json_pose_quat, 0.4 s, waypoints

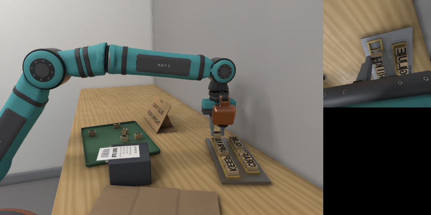R 902 -317 876, 0 0 -100, 88 -48 0, 25. Base. Camera 376 -931 1191, 43 86 -27, 89 -45 -2
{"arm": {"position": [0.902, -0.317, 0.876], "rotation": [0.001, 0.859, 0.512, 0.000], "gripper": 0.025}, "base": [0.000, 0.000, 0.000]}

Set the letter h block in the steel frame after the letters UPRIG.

{"arm": {"position": [0.903, -0.318, 0.855], "gripper": 0.000}}
